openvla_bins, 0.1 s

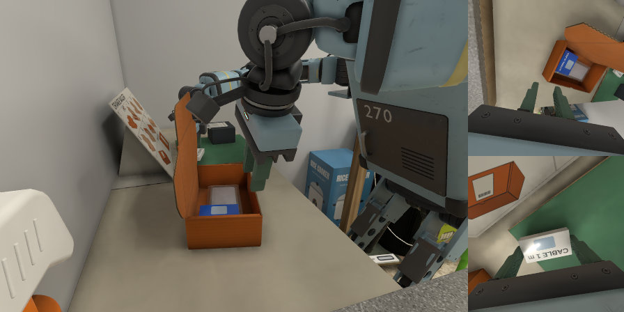R -145 -13 916, 1 92 38, 8 -38 92, 88. L 31 28 373, -8 75 65, -24 -65 72, 31. Base. Camera 377, -1 -93 -38

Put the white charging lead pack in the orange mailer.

132 108 119 128 128 129 198 128 128 128 128 128 128 71 128 128 128
